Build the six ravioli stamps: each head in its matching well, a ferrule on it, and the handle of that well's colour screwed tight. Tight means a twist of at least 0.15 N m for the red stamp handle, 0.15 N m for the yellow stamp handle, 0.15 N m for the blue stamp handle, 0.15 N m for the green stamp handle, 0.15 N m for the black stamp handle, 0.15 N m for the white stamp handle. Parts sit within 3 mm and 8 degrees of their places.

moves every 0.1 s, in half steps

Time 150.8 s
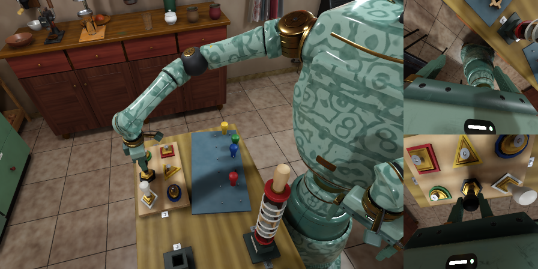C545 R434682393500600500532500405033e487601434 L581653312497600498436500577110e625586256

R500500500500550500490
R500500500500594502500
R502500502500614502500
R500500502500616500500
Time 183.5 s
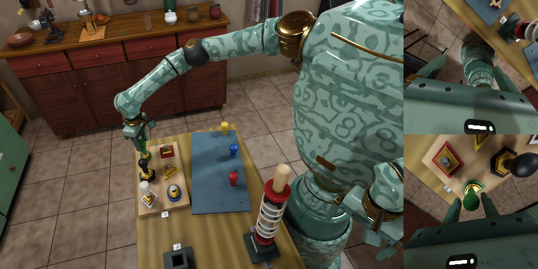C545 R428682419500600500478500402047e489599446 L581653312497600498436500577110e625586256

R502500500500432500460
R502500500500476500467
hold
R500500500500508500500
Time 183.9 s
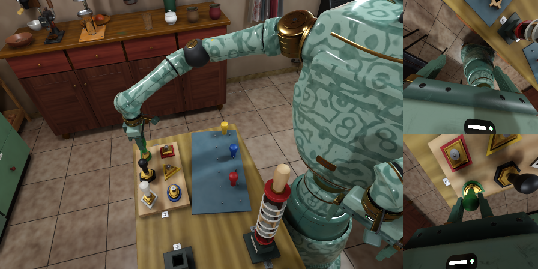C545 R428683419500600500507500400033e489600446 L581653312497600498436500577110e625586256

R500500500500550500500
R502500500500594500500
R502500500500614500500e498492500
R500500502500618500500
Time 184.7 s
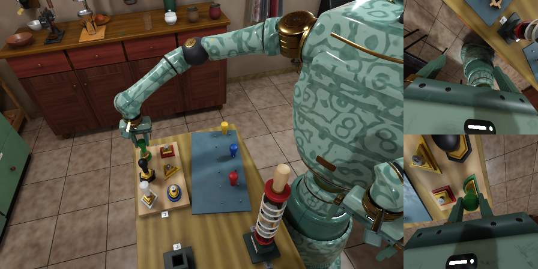C545 R428683419500600500400500495033e488598445 L581653312497600498436500577110e625586256

R500500500500616500500
R500502500500616502500
R500502500500618502500
R500502502500618500500e497490494
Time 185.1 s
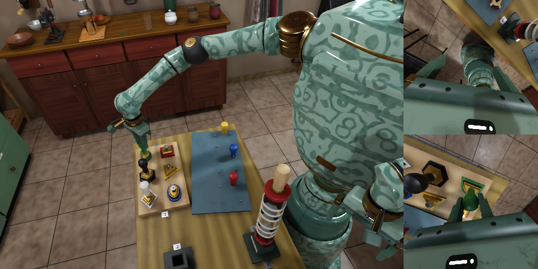C545 R428683419500600499434501575033e488597445 L581653312497600498436500577110e625586256

R498502502502618500500
R500502502502616500500
R500500502502618502500
R500500504502618502500
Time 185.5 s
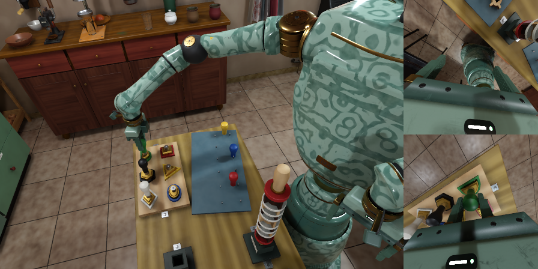C545 R428683418500600499506501600033e488595444 L581653312497600498436500577110e625586256

R500500504502618500500
R500500504502618500500e495490492
R500500504502616500500
R500500504502618498500
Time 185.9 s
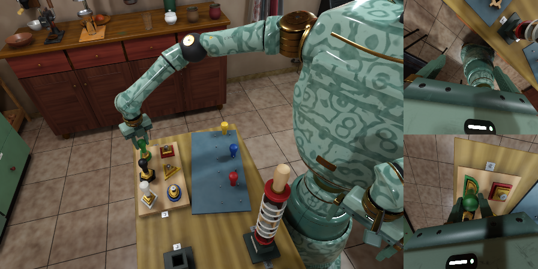C545 R428683419499600499581501558033e487593443 L581653312497600498436500577110e625586256

R502500504502618498500
R502500502502610500500
R502500500500572500500e497490494
hold
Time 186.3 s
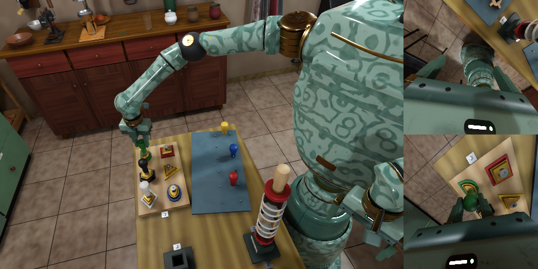C545 R428683419500600500599500490033e487592442 L581653312497600498436500577110e625586256

R500500500500508500500
hold
hold
R500500500500504500517
hold
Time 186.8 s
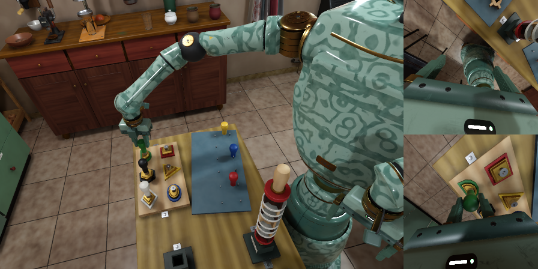C545 R428683419500600500599500488035e487592442 L581653312497600498436500577110e625586256

hold
hold
R500496500
R500482500
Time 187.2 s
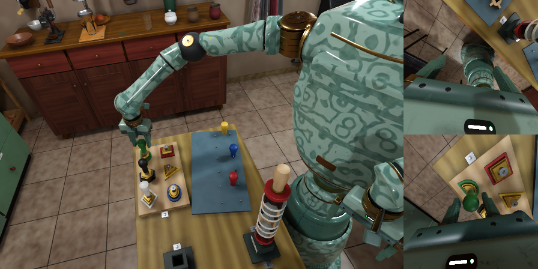C545 R428683419500600500599500486050e486592442 L581653312497600498436500577110e625586256

R502466502
R504444502
R508430503
R534446514500496500500
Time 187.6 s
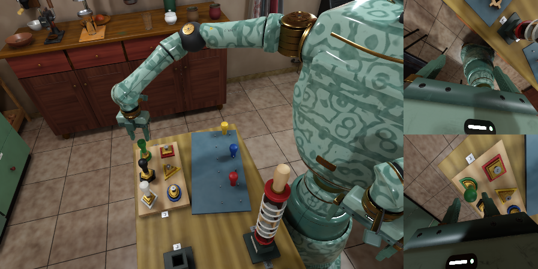C545 R429672419500600500599500486050e487585448 L581653312497600498436500577110e625586256

R561474526500486500500
R580496532500466500500
R586508535500446498500
R586514535500426498500
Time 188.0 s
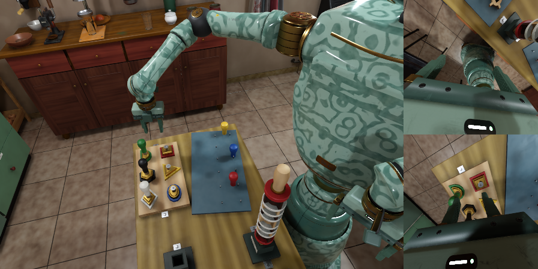C545 R444669425499600500599501510050e495581466 L581653312497600498436500577110e625586256

R588514535500410498500
R588514535502404498500
R590516537502404498500
R588514535500406498500
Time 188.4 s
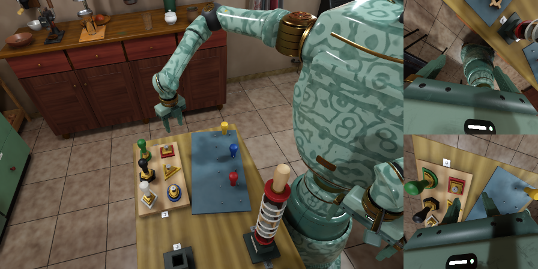C545 R464672433499600500569500572050e506583480 L581653312497600498436500577110e625586256

R588514535500404498500
R586514535500404498500
R586514535500406498500e559498542
R586514535502406498500e559498540
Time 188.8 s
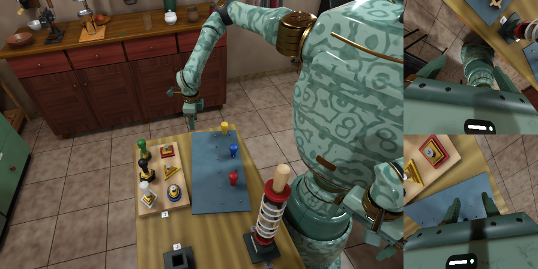C545 R483676440499600500503500600050e519583491 L581653312497600498436500577110e625586256

R586514535502408498500e558498536
R586514535500418498500
R586514533500430498500e549482523
R582516531500454498500e536472516
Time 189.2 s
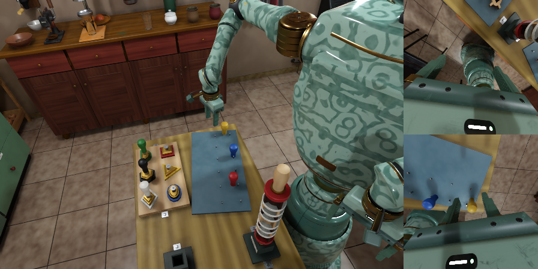C545 R502679447500600500443500582050e531580498 L581653312497600498436500577110e625586256

R574518530500476500500e523472508
R551522521500490500500e502480500
R527524511e483492492
R508516503e481496492
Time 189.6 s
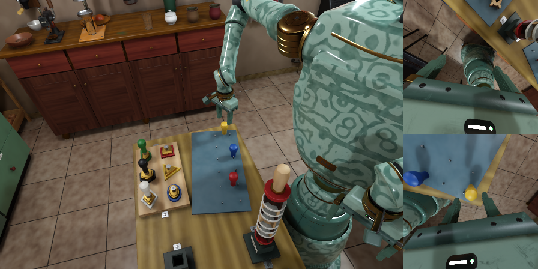C545 R514684452500600500434500575050e533576498 L581653312497600498436500577110e625586256

R502506502e492498497
hold
hold
R500510500
